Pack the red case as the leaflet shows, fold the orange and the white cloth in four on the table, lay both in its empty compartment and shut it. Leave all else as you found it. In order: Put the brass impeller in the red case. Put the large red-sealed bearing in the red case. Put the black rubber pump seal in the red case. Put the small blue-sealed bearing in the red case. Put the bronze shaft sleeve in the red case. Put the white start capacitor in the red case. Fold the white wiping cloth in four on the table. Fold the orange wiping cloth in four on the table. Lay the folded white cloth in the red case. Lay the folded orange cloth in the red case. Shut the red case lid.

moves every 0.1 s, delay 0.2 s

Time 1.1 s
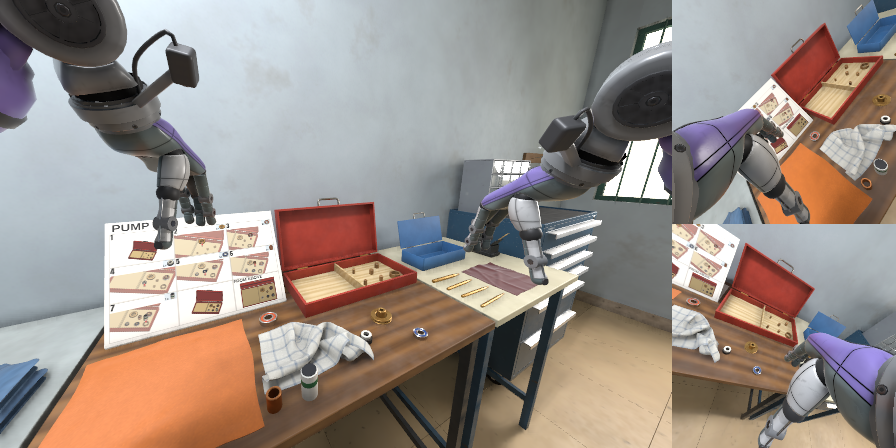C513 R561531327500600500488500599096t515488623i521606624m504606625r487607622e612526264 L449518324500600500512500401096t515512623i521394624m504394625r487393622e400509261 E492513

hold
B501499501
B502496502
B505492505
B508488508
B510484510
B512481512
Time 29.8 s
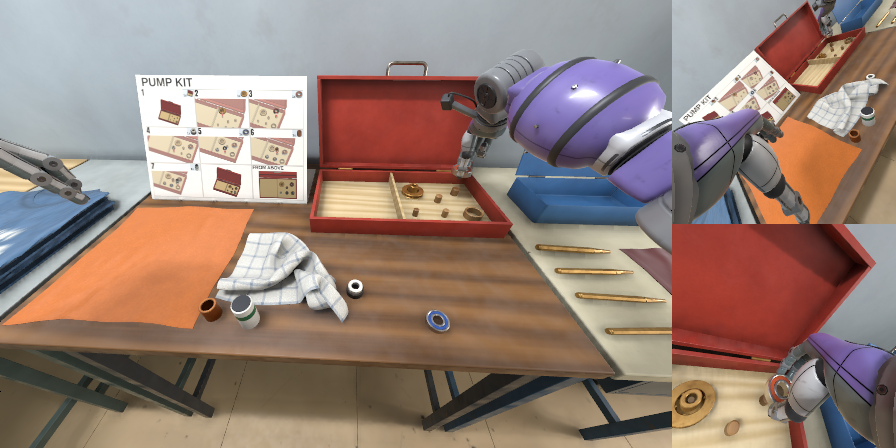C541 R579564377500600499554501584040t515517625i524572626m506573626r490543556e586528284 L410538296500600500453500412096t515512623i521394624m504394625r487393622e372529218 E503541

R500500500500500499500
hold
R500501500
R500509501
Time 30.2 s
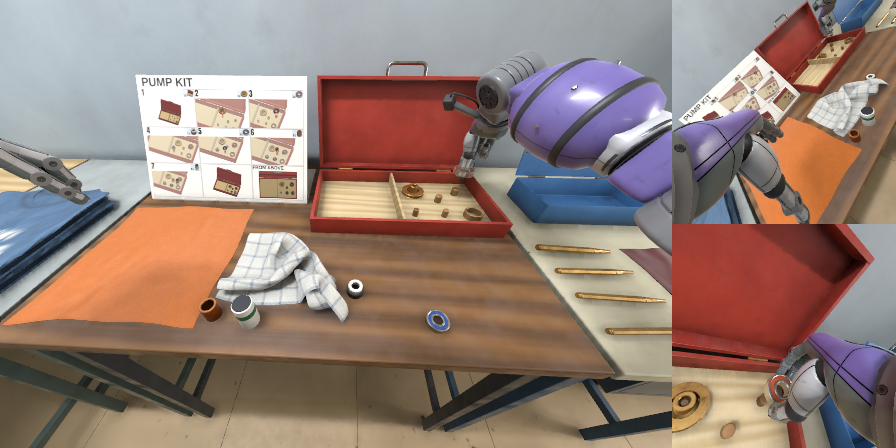C541 R580565378500600499555500584040t515517625i524572626m506573626r490543556e586528285 L410538296500600500453500412096t515512623i521394624m504394625r487393622e372529218 E503541

R501519502
R501521502
R500517501
R500512500
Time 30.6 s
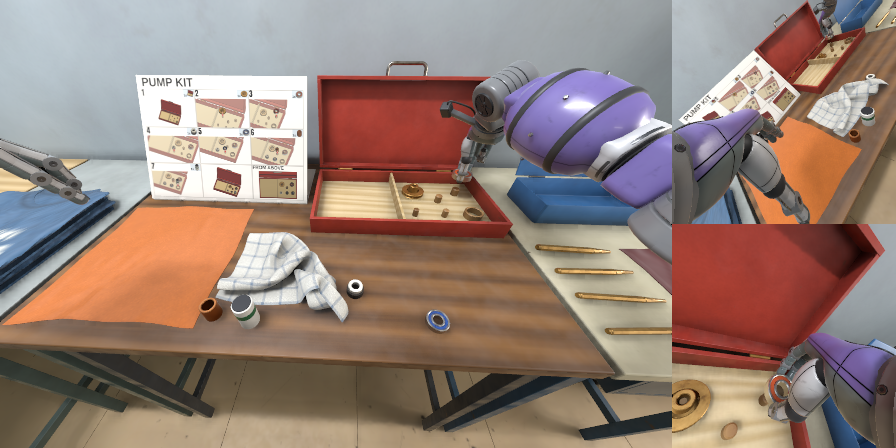C541 R580569378501600499555500584040t515517625i524572626m506573626r490543556e586530285 L410538296500600500453500412096t515512623i521394624m504394625r487393622e372529218 E503541

R500508499
hold
hold
hold
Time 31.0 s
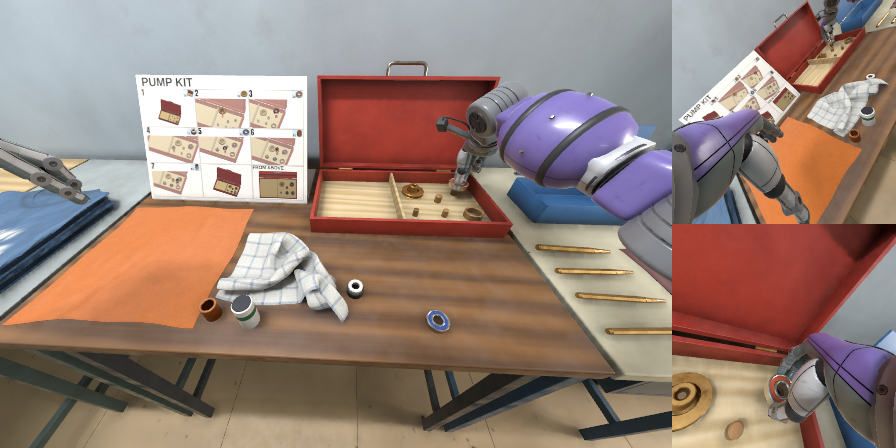C541 R580575378501600499555500584040t515517625i524572626m506573626r490543556e586533284 L410538296500600500453500412096t515512623i521394624m504394625r487393622e372529218 E503541

R500501500e501497499
R500503500501500501500
R500505501
R500506500t500509498
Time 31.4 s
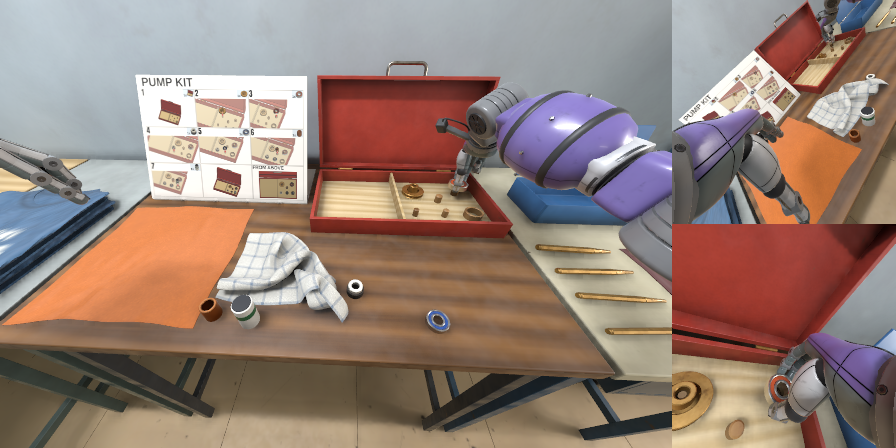C541 R580575378501600499555500584040t515517625i524572626m506573626r490543556e586533284 L410538296500600500453500412096t515512623i521394624m504394625r487393622e372529218 E503541

R500506500
R500507500t500511498i498495499m501495498
R500505500t500514498i498493499m500494498
R500505500t501517498i498492499m500493498
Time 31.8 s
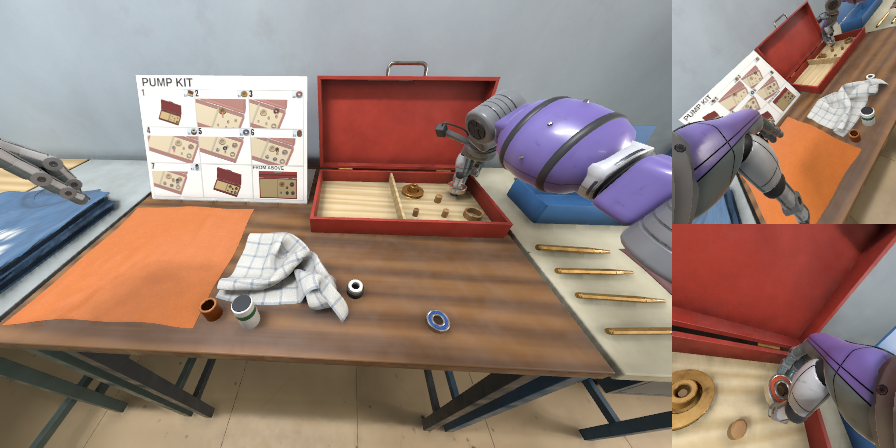C541 R580578378500600500555500584040t515516624i524571626m506572625r490543556e586534284 L410538296500600500453500412096t515512623i521394624m504394625r487393622e372529218 E503541

R500505500t501518497i499492498
R500505500t501516497
R500504500t501514497i499493498m500494498
Rt501513498
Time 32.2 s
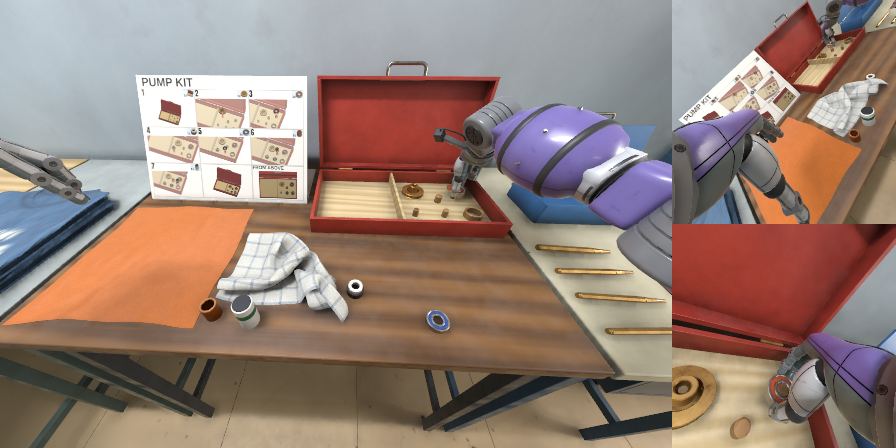C541 R580580378500600500555500584040t514517624i523571626m506572625r490543556e586535284 L410538296500600500453500412096t515512623i521394624m504394625r487393622e372529218 E503541

hold
Rt501517497i499492499m500493498
hold
Rt501508499i499496499m500497499
Rt500499500i500500499m500501500
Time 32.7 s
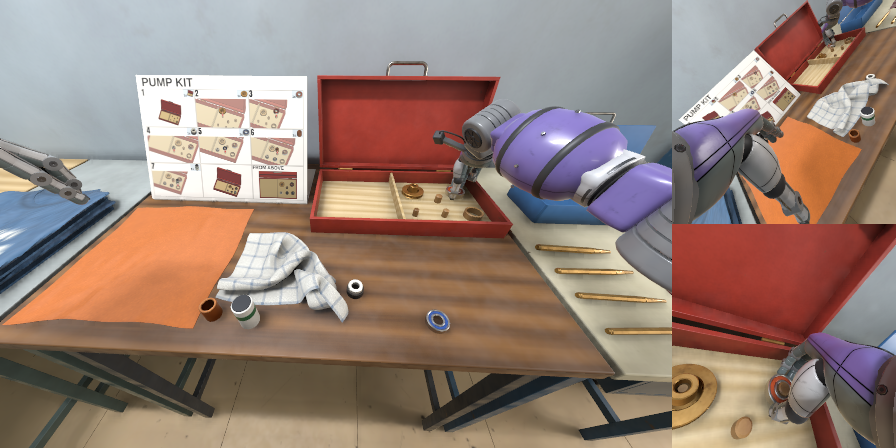C541 R580581378500600501555500584040t514517624i524571625m506572625r490543556e586536284 L410538296500600500453500412096t515512623i521394624m504394625r487393622e372529218 E503541

Rt500499500i500501500
Rt500498500i500502500m500502500
Rt500498500i500502500m500502500
Rt500497500i500504500m500504500
Rt501494500i500511500m500509500r500498504
Rt501494500i500512500m500510500r500499505
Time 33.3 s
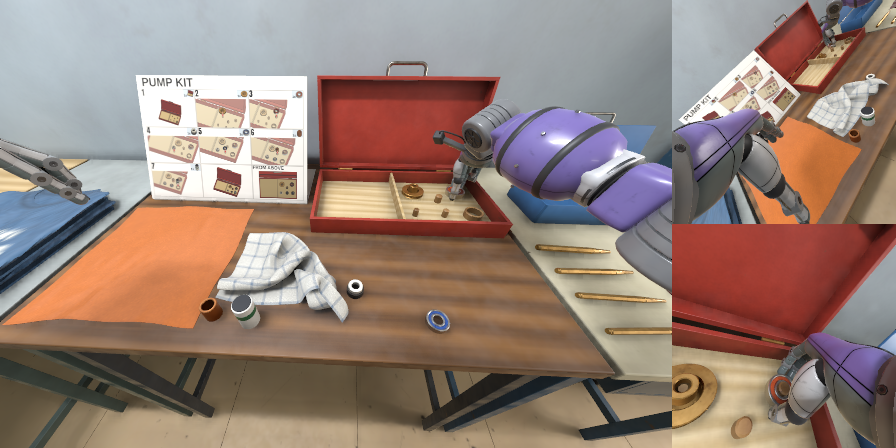C541 R580581378500600500555500584044t514514624i524573625m506574625r490543556e586536284 L410538296500600500453500412096t515512623i521394624m504394625r487393622e372529218 E503541

Rt501497500i500511500m500509500r500499505
Rt500501500m500506500r500499505
Rt500503500r500499505
Ri500497500m500502501
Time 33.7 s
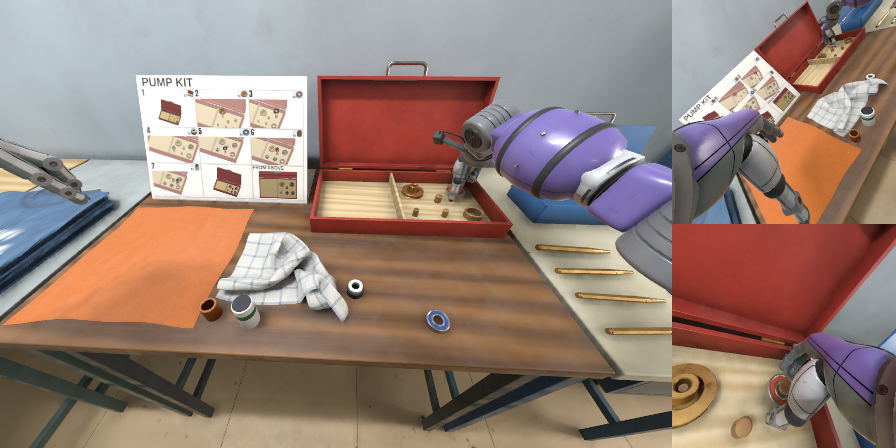C541 R580581378500600500555500584060t515509624i524585625m506584625r490542561e586536284 L410538296500600500453500412096t515512623i521394624m504394625r487393622e372529218 E503541

Rt500508500m500498500r500500501
R500499501t501515499i500492500m500493500r500500498
Rt501520497i499490500m500489499r500500497
R500498500t501513498i499494500m500492499r500500497
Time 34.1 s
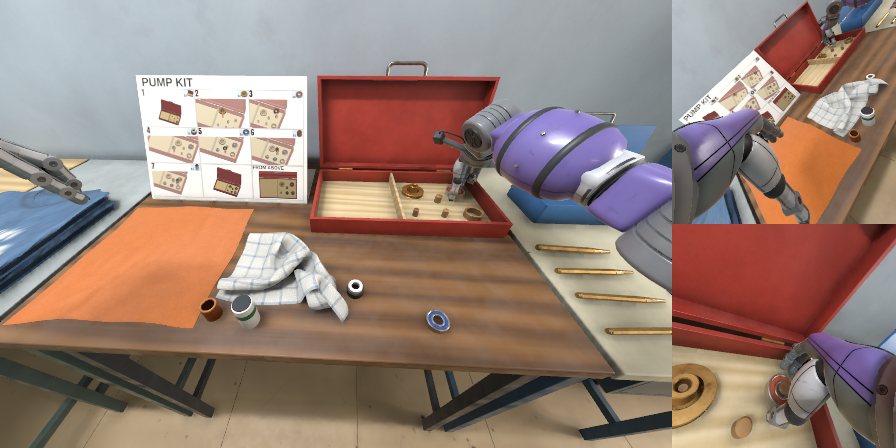C541 R580581378500600500555500584058t515512624i524585625m506586625r490541566e586536284 L410538296500600500453500412096t515512623i521394624m504394625r487393622e372529218 E503541

Rt501511499i500496500m500496500r500500497
Rt500490500i501506500m500506501r500500503
Rt499488500i501507500m500507501
Rt499488500i500506500
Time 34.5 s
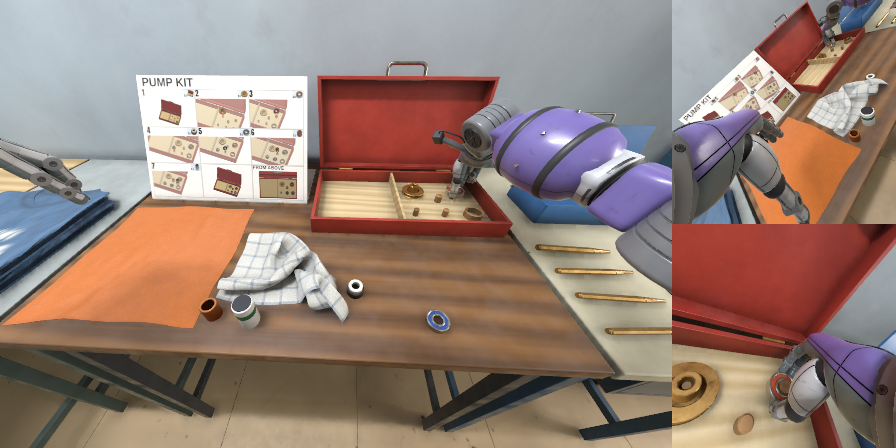C541 R580581378500600500555500584042t516520624i523577625m506577624r490541562e586536284 L410538296500600500453500412096t515512623i521394624m504394625r487393622e372529218 E503541

Rt500497500i500501500m500501500
R499488500t500501500
R498470498t500503500
R495458494
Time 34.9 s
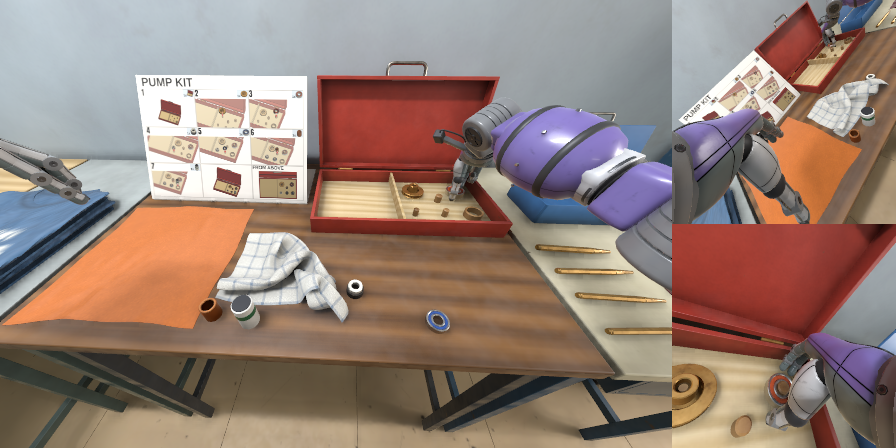C541 R580580378500600500555500584060t515508624i524583625m506584625r490541566e586536284 L410538296500600500453500412096t515512623i521394624m504394625r487393622e372529218 E503541

R491455490e505479496
R483464482500497500500e511483493
R473478472500494500500e518492487
R467490465499492500500e519498486
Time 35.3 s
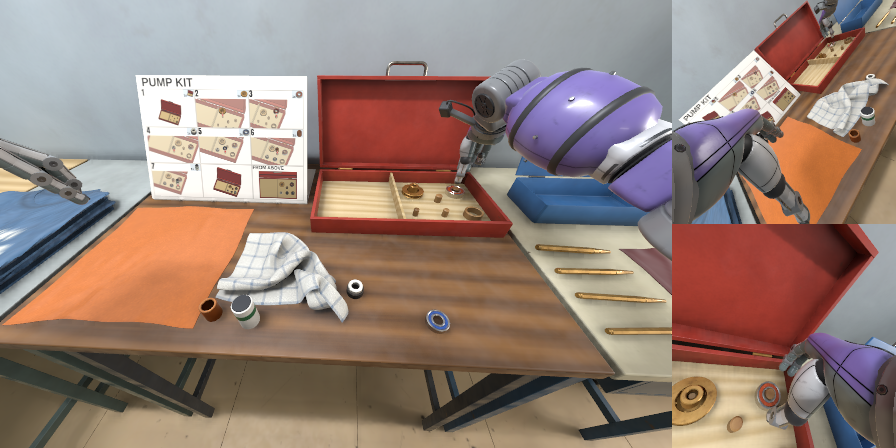C541 R578564376500600501555499584056t515511624i524582625m506583625r490541566e588529283 L410538296500600500453500412096t515512623i521394624m504394625r487393622e372529218 E503541

R465496463499492501500
R465500464499493501500
R464501464499493500500
R464501464499492500500
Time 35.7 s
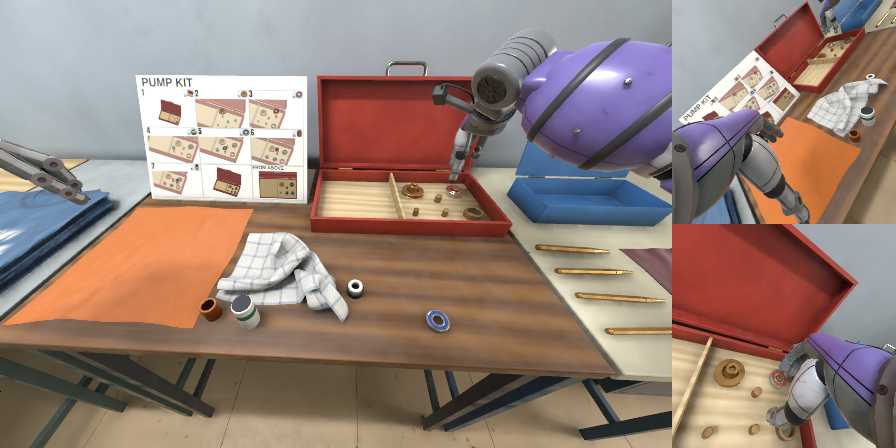C541 R565558362500600501546499589056t515511624i524582625m506583625r490541566e595527278 L410539296500600500453500412096t515512623i521394624m504394625r487393622e372529218 E503541

R464501463499492501500
R465501463499493501500e501498499
R464501463499493500500e498498502
R464501464499493500500e494498505
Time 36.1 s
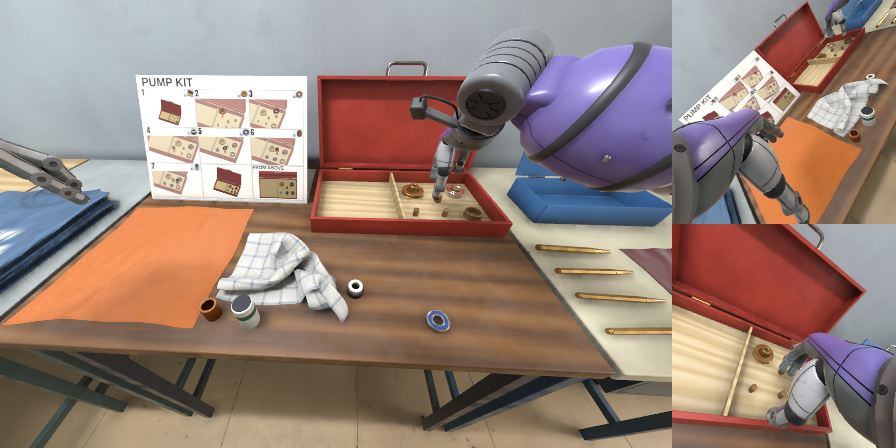C541 R549558346500600501535499594056t515511624i524582625m506583625r490541566e598528276 L410538296500600500453500412096t515512623i521394624m504394625r487393622e372529218 E503541

R464501464499492500500e491497507
R463501463499492500500
R463501462499492501500
R465503464499492501500e486492510
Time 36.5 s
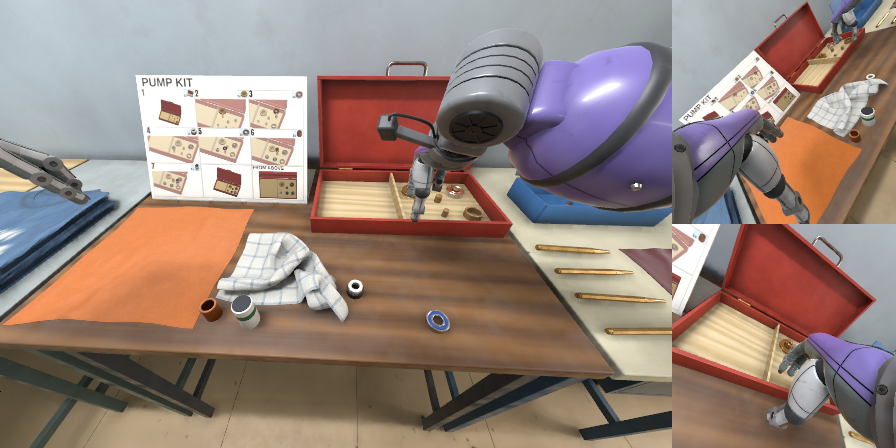C541 R534558330500600502525498597056t515511624i524582625m506583625r490541566e596527277 L410538296500600500453500412096t515512623i521394624m504394625r487393622e372529218 E503541

R466508465499492500500e483488511
R469514469499493500500e482490511
R474519473499494500500e482493510
R481519481499496500500e487498508
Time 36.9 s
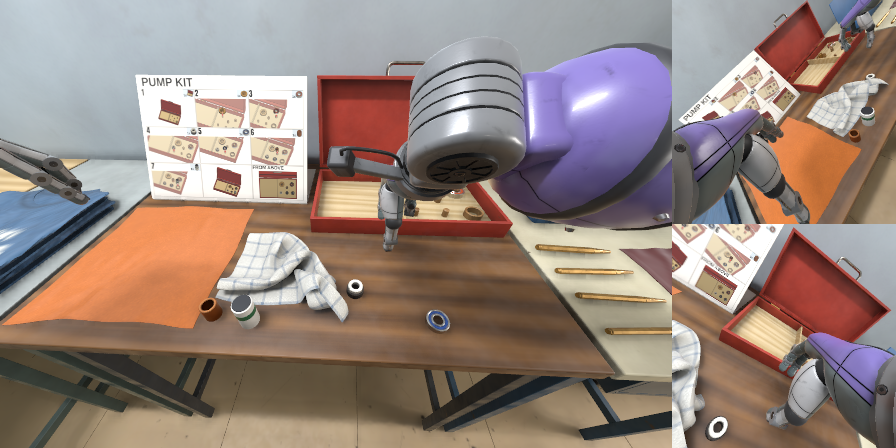C541 R518560314500600501513499599056t515511624i524582625m506583625r490541566e590524282 L410538296500600500453500412096t515512623i521394624m504394625r487393622e372529218 E503541

R486516486499496500500
R492510491
R497505496
hold
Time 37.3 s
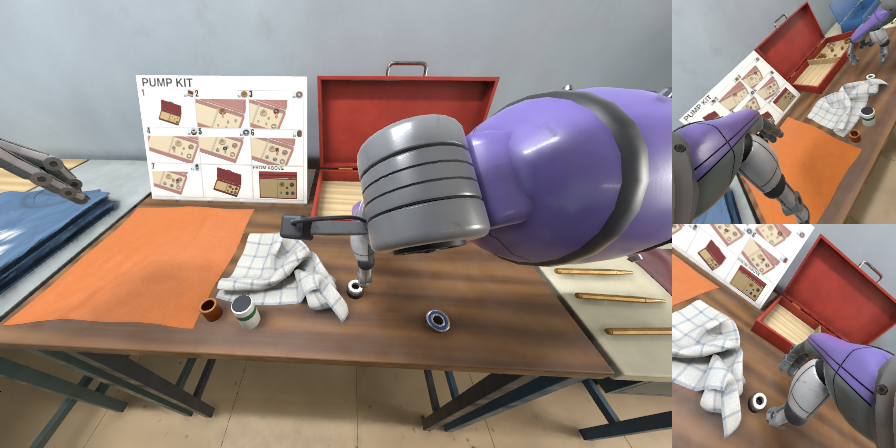C541 R509568305500600501506499600056t515511624i524582625m506583625r490541566e583523286 L410539296500600500453500412096t515512623i521394624m504394625r487393622e372529218 E503541

hold
R500501501t500501500
R498510501500500501500t500505500i500495500m500495500
R497520501
R498525500t500505500i500495500m500495500
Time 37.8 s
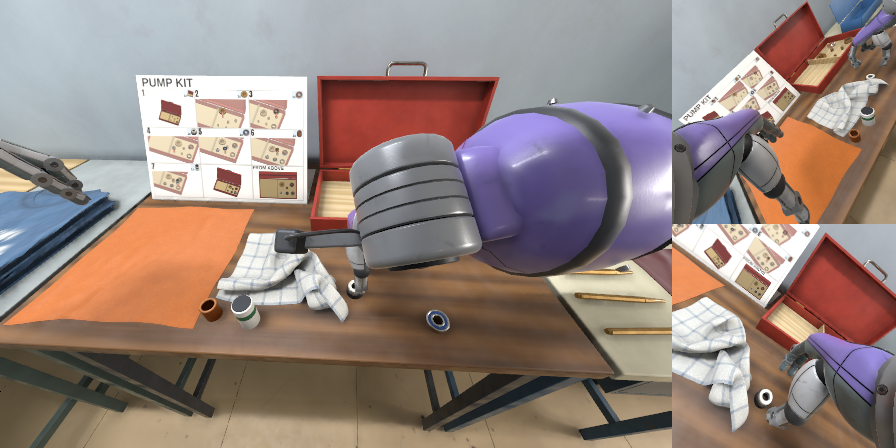C541 R508569304500600500505500600056t515511624i524582625m506583625r490541566e582524286 L410539296500600500453500412096t515512623i521394624m504394625r487393622e372529218 E503541

R499524500t500504500i500496500m500496500
R499519500t500508499i500496499m500496499
R500514500t500501500i500498500m500498500
R500508500t500506500i500497500m500496500
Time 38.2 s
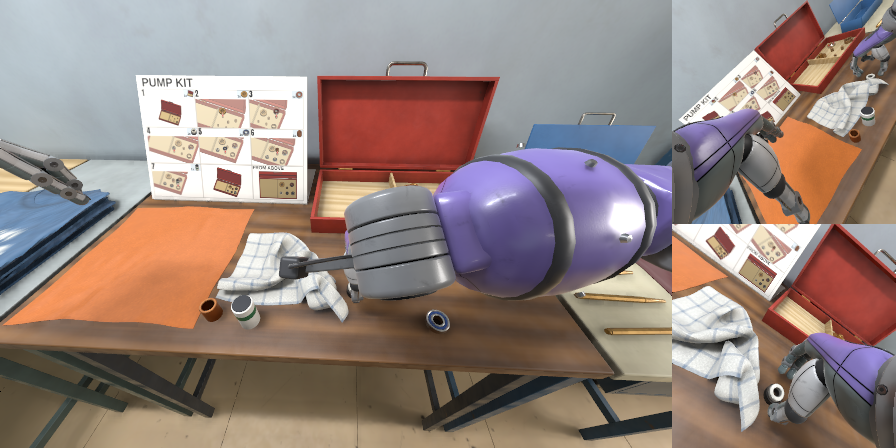C541 R507579304499600500505500600044t515517624i524576625m506577625r490541566e582530287 L410539296500600500453500412096t515512623i521394624m504394625r487393622e372529218 E503541

Rt500498501i500501501m500500501
Rm500501500
hold
Rt500503500i500496500m500497500
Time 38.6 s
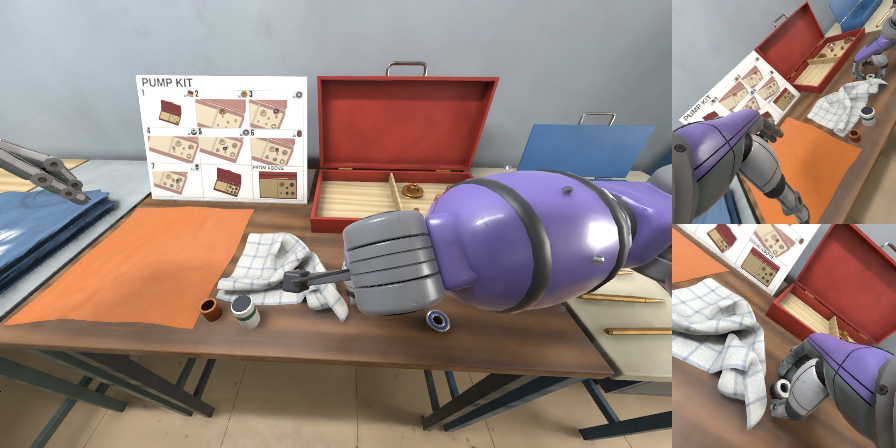C541 R507583304499600500505500600039t515520625i524574626m506574625r490541566e582533287 L410539296500600500453500412096t515512623i521394624m504394625r487393622e372529218 E503541

Rt500506500i500494500m500491500
Ri500494500m500493500
Rt500505500i500494500m500495500
Rt500505500i500495500m500497500
Rt500507498i500496499m500497499
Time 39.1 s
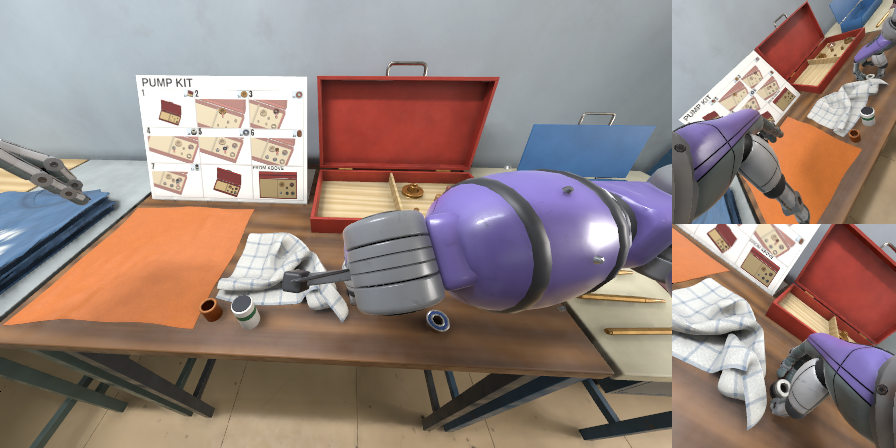C541 R507583304499600500505500600029t515524625i524569626m506568625r490541566e582533287 L410539296500600500453500412096t515512623i521394624m504394625r487393622e372529218 E503541

Rt501519494i499492497m500491496r500500498
Rt503528490i498488496m500487494r500500497
Rt502523492i498489496m500488495
Ri498489497m499487496r500500497
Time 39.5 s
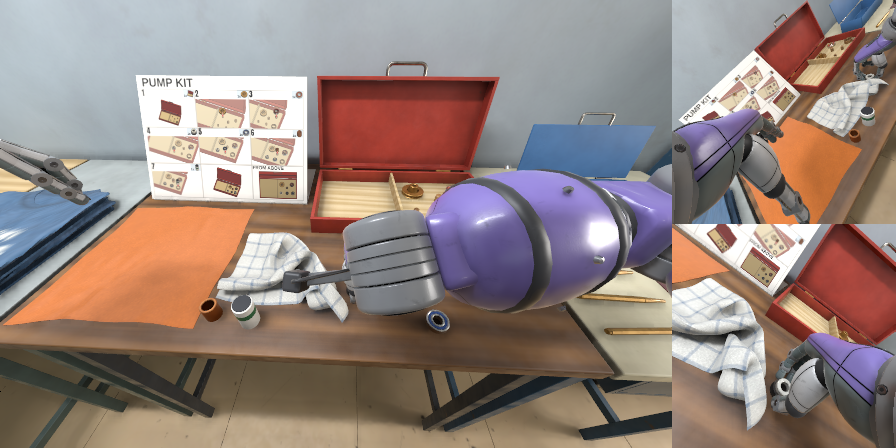C541 R507583304499600500505500600023t515528624i524565625m506566625r490541565e582533287 L410539296500600500453500412096t515512623i521394624m504394625r487393622e372529218 E503541

Rt501514496i499492498m499491497r500500497
Rt500512497i499493498
Rt500511497i499494498m500493497r500500497
R500497500t500509498i499496499m500494498
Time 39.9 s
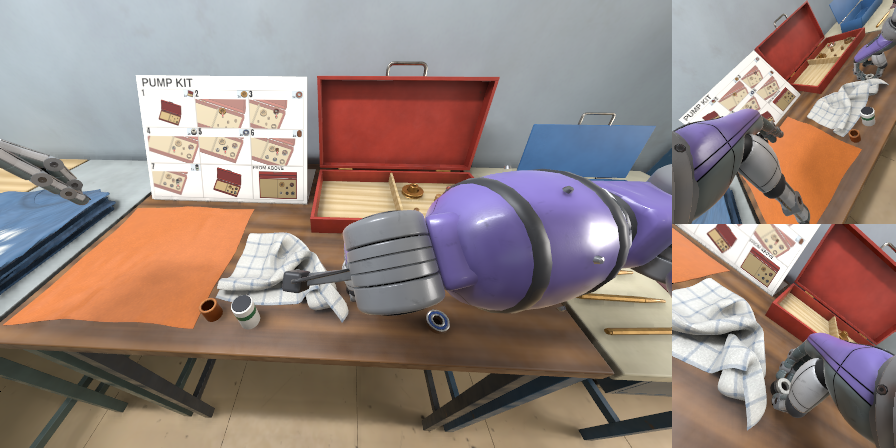C541 R507583304499600500505500600020t516529624i523564625m506565625r490541561e582533287 L410539296500600500453500412096t515512623i521394624m504394625r487393622e372529218 E503541

R500482500500499500500t500509498m500495498r500501497e501486500
R501465501500498500500t500509498e503477499
R504457504500497500500t500509498e507473495
R508458511500497500500i500497500r500501499 Le499503501
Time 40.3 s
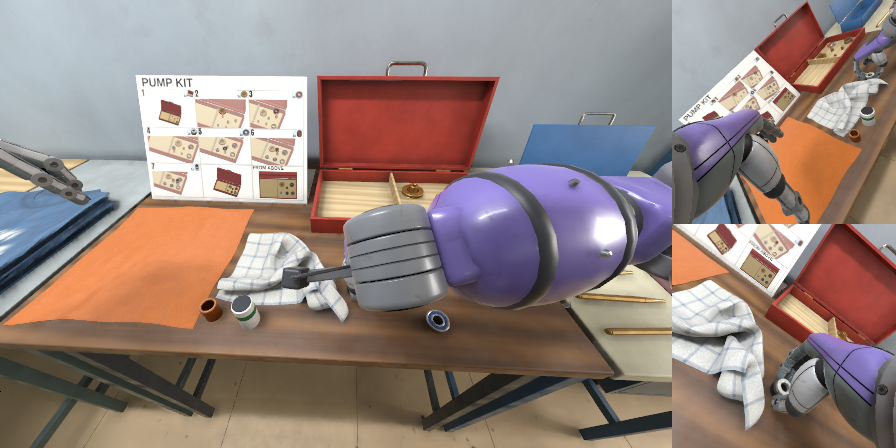C542 R507579304499600500505500600022t515528624i523564625m506565625r490541558e582530287 L410539296500600500453500412096t515512623i521394624m504394625r487393622e372529218 E503541

R517471522500497500500t500509498m500496499
R525485532500496499500i500497499r500501499
R529494537500496500500t500508498
R529499537500497500500
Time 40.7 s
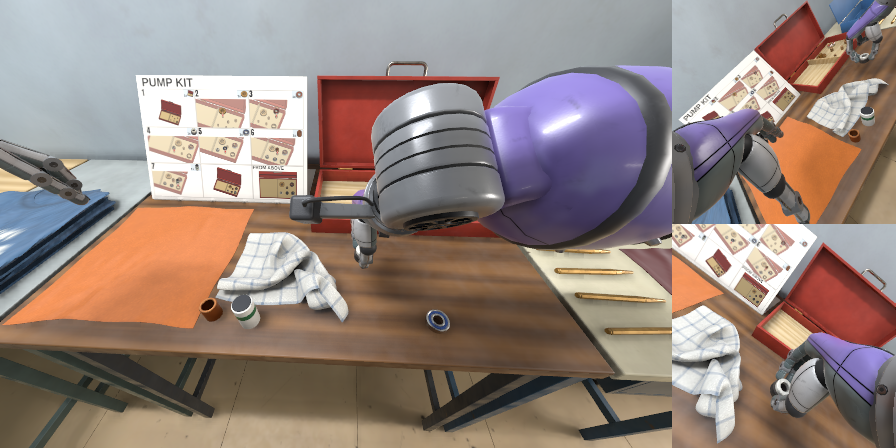C541 R511563309499600500500500600022t515527624i524565626m506565625r490542556e587521283 L410539296500600500453500412096t515512623i521394624m504394625r487393622e372530219 E503541

R530500539500498500500m500495498e518503486
R530501539500498500500t500511497i499495499m500493498
R530500538501497500500t500513496m500493497
R530501537501497500500t500514496i499494498m500492497
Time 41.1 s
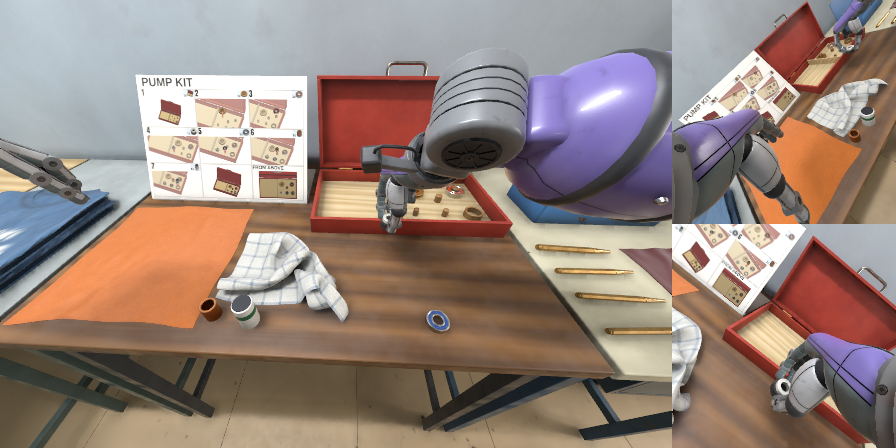C541 R524561326500600499495501600023t515527624i524565625m506566625r490543556e597523277 L410538296500600500453500412096t515512623i521394624m504394625r487393622e372529219 E503541

R530502537501497500500
R527504535500497500500i499493498m500491497
R524505531t500515496
R519506525501499500500t501516496e499500501
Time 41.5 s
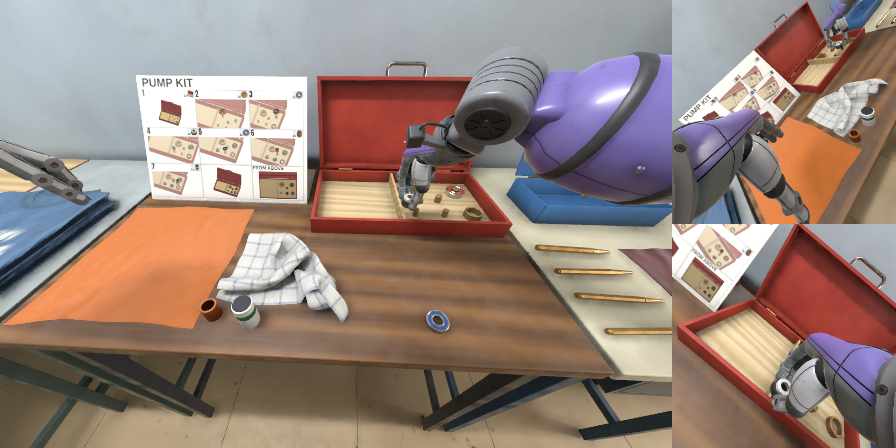C541 R537562342500600500491500600021t515528624i524564625m506565625r490543556e600526274 L410539296500600500453500412096t515512623i521394624m504394625r487393622e372530218 E503541

R515506519501499500500e499500501
R511504514501499500500t501515496
R505503507t500513497i499494499
Rt500508498i500497499m500494498
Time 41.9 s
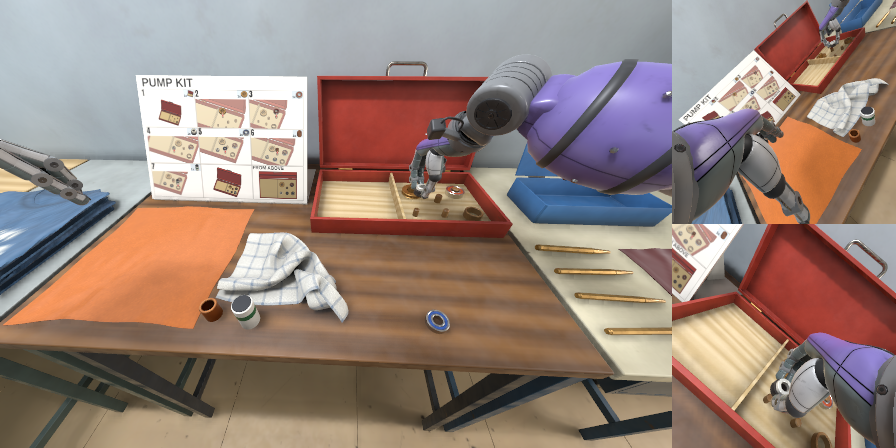C541 R546564354500600500488500599021t515528624i524564625m506565625r490543556e600526274 L410539296500600500453500412096t515512623i521394624m504394625r487393622e372530218 E503541

Rt500507498
Ri500498499m500495498
R500501500t500507499r500500501
R499509500t501509498
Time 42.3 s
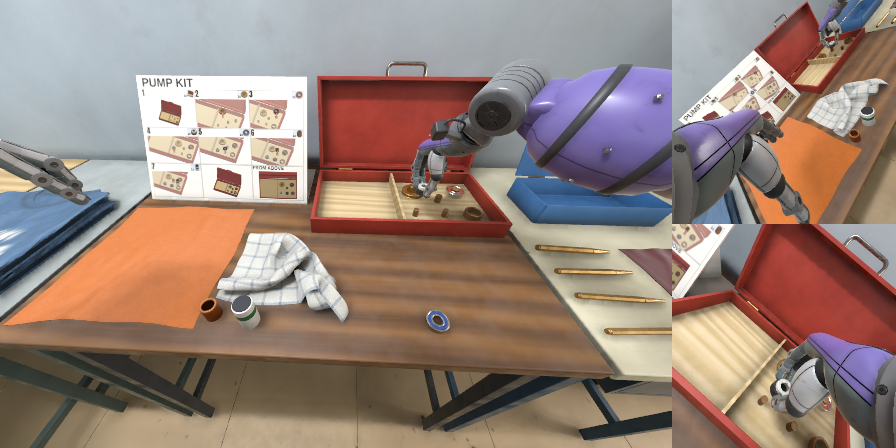C541 R548565356500600500488500599022t515527624i524564625m507565625r490543556e599527274 L410539296500600500453500412096t515512623i521394624m504394625r487393622e372530218 E503541

R498517499t501510498i499497500m499494498
R499519500
R500518500r500500499
R500513500
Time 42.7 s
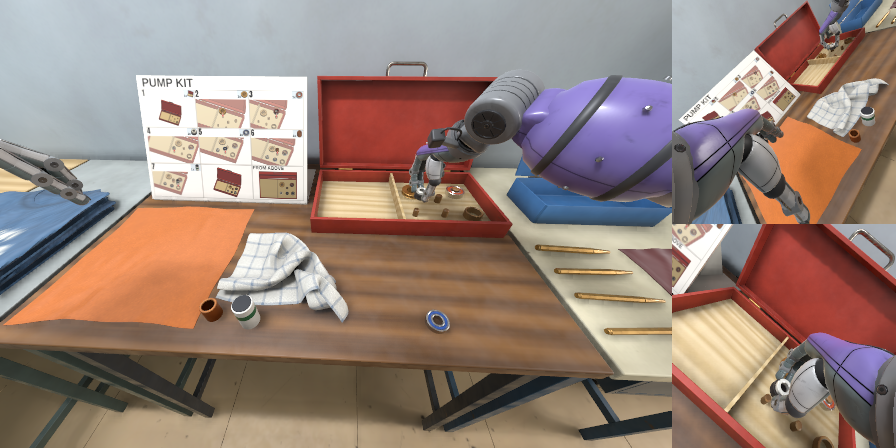C541 R547569356500600500488500599023t515527624i524564625m506565625r490543557e600529274 L410539296500600500453500412096t515512623i521394624m504394625r487393622e372530218 E503541

R500508499t500508498i500497499m500495498
hold
R500501500t500507498i500498499r500500501
hold
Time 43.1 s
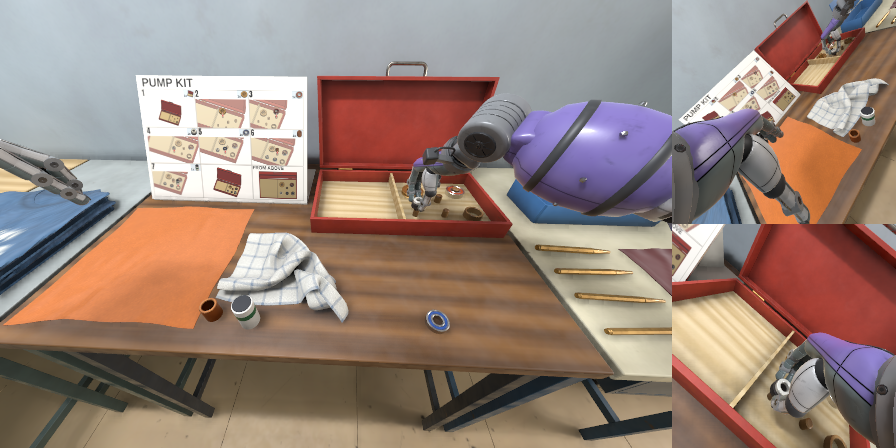C541 R547575356500600500488500599022t515527624i524564626m506565625r490543556e600532274 L410539296500600500453500412096t515512623i521394624m504394625r487393622e372530218 E503541

Rt500508498
Rt500511497i499496499m500494498
R500502500t500513497i499495499m500493498
R500505500t500514497r500500499
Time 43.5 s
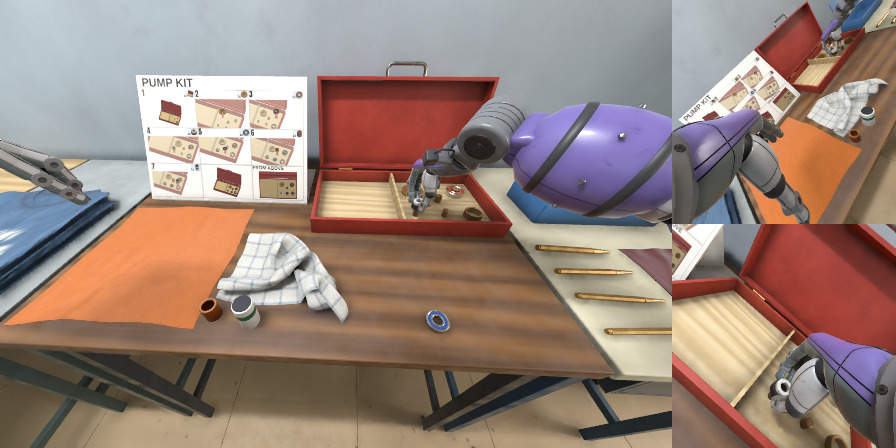C541 R547575356500600500488500599023t515527624i524564625m506565625r490543557e600532274 L410539296500600500453500412096t515512623i521394624m504394625r487393622e372530218 E503541

R500506500m500492497
R500506500t501513497
R500506500t501511497m500493497
R500507501t500510497i499496499
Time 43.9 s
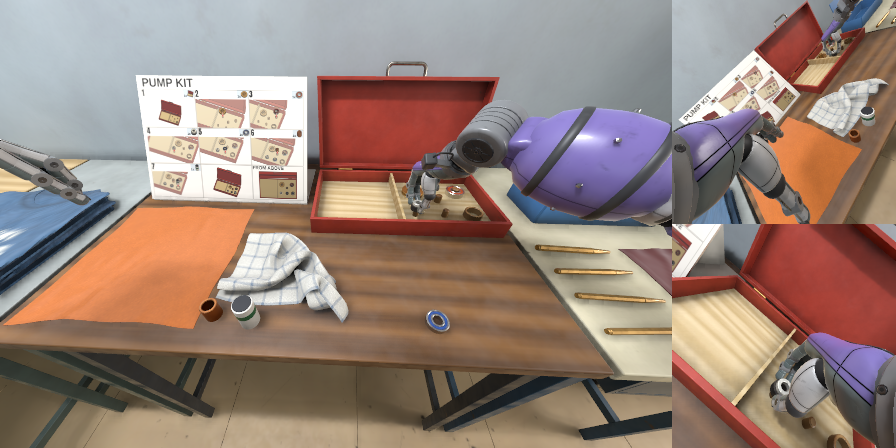C541 R547576356500600500488500599022t515528624i524564625m506565625r490543556e600533274 L410539296500600500453500412096t515512623i521394624m504394625r487393622e372529218 E503541

R500506501t500509498i499497499m500494498
R500506500500500499500
R500506500t500511497i500497499
R500505500t500512497
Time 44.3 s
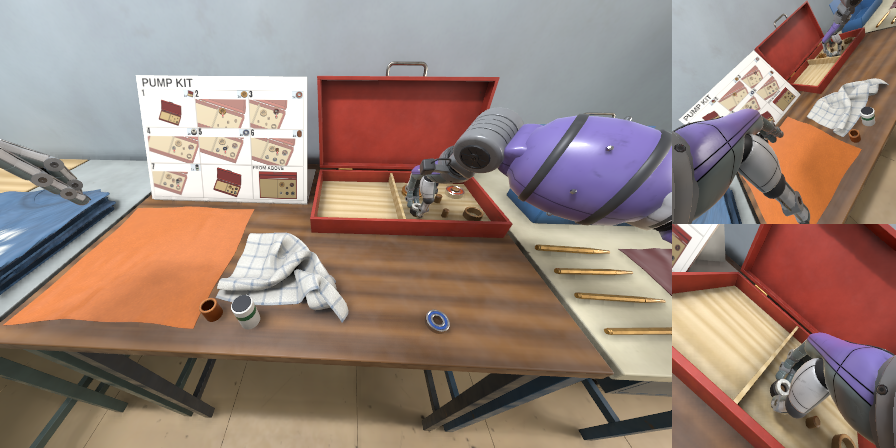C541 R547579356500600500488500599022t515527624i523564625m506565625r490543556e600534274 L410539296500600500453500412096t515512623i521394624m504394625r487393622e372530219 E503541

R500503500
Rm500493497
Rt500513497i499496499
hold
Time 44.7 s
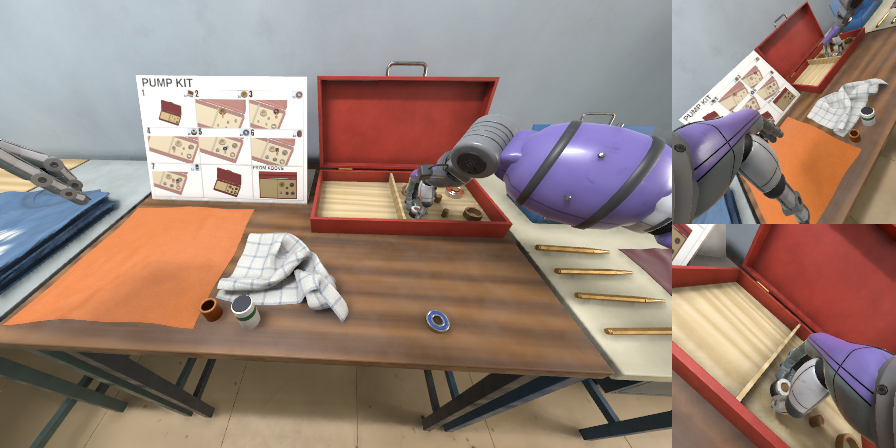C541 R547581356501600500488500599023t515527624i524564625m506565625r490543556e600535274 L410539296500600500453500412096t515512623i521394624m504394625r487393622e372530219 E503541

Rt500511497m500494498
Rt500504499i500499499m500498499
Rt500499500i500501500m500501500
Rt500499500m500501500
Rt500498500i500502500m500502500
R500501500t500498500i500503500m500502500
Rt500495500i500506500m500505500r500500501
Ri500507500m500506500r500499505
Rr500497506
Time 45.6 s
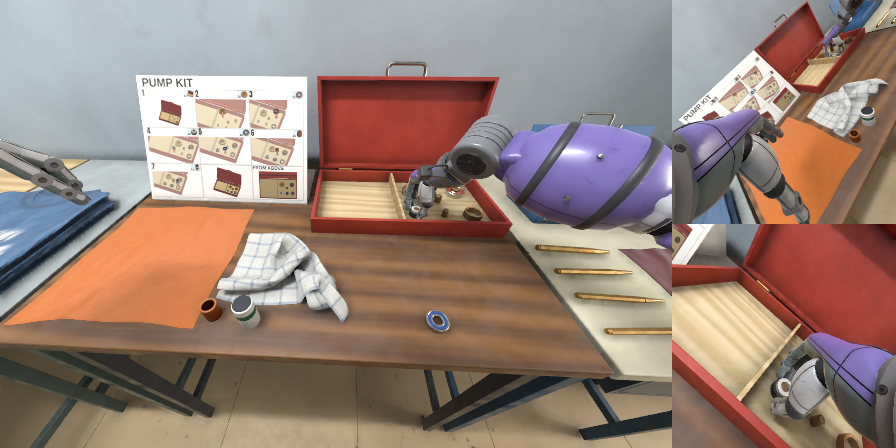C541 R547581356501600500488500599029t515524624i524567625m506568625r490543556e600535274 L410539296500600500453500412096t515512623i521394624m504394625r487393622e372530218 E503541

Rr500498507
Rr500499505
hold
Rr500500502
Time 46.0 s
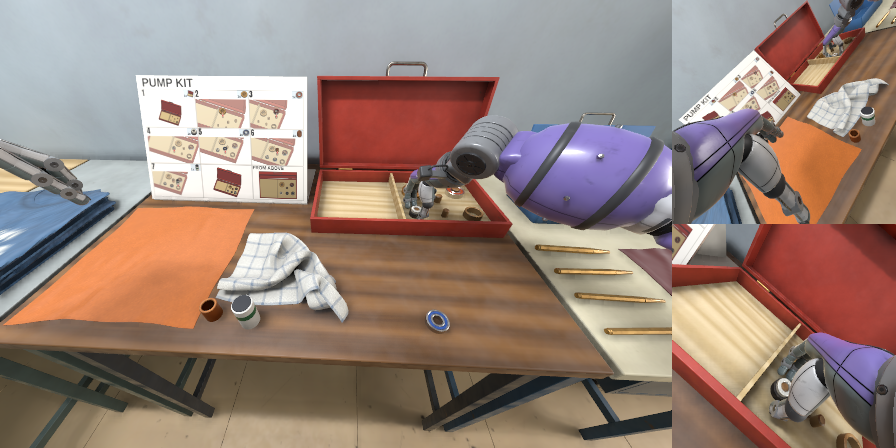C541 R547581356501600500488500599039t515520624i524574625m506574625r490540563e600535274 L410539296500600500453500412096t515512623i521394624m504394625r487393622e372530218 E503541

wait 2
R500481499t500497500i500504500m500504500e501489500
R500462497e502481499
R499454491e503480498
R498456485500499500500e505481495
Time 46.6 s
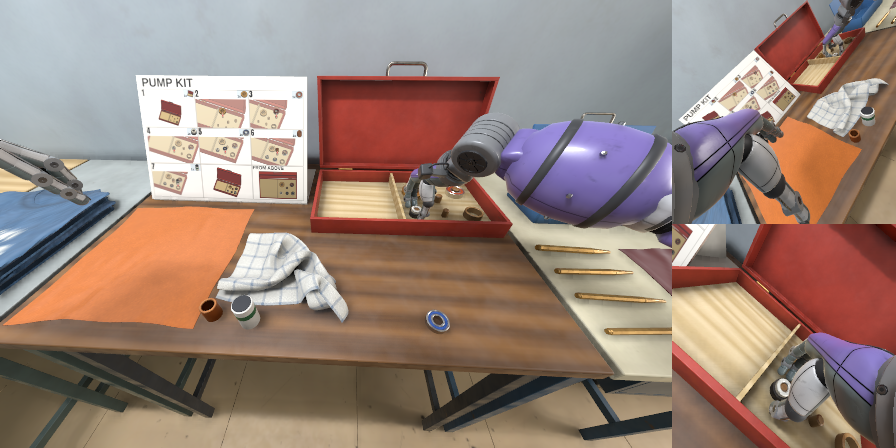C542 R547578355501600500488500599040t515519624i524575625m506575625r490540566e600533274 L410539296500600500453500412096t515512623i521394624m504394625r487393622e372529218 E503541

R498470479499493500500
R498483476499487500500
R497494470500484500500
R496498465500483501500
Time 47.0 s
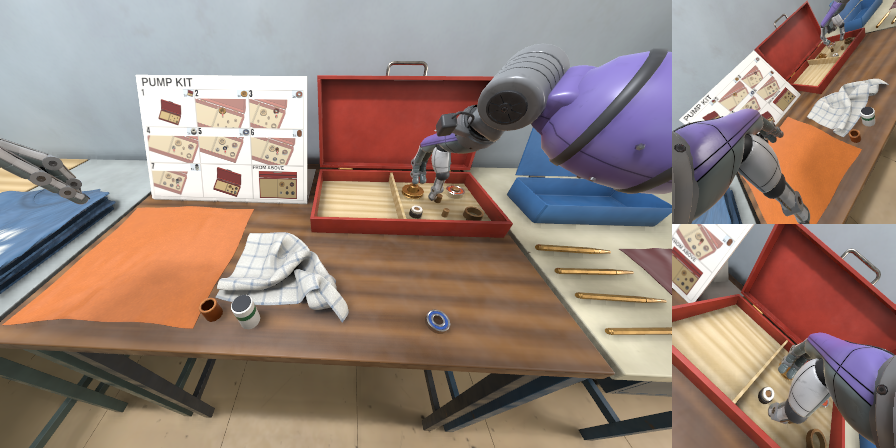C541 R546560349501600500483500599046t515517624i524578625m506578625r490540566e602525271 L410538296500600500453500412096t515512623i521394624m504394625r487393622e372529219 E503541

R496500462499483501500
R495500461499483500500
R495500460499482500500e515500478
R495500460499482500500e514499478
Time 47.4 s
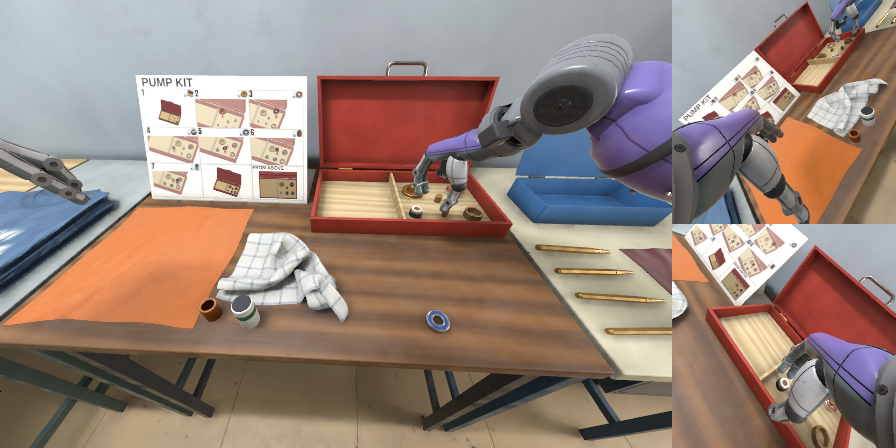C541 R545558335500600501460499591046t515517624i524578625m506578625r490540566e609526263 L410539296500600500453500412096t515512623i521394624m504394625r487393622e372529219 E503541

R495500461499483501500e512501479
R495501462499483501500e511500479
R496502467499483500500e509502483
R496505470499483500500e507504486
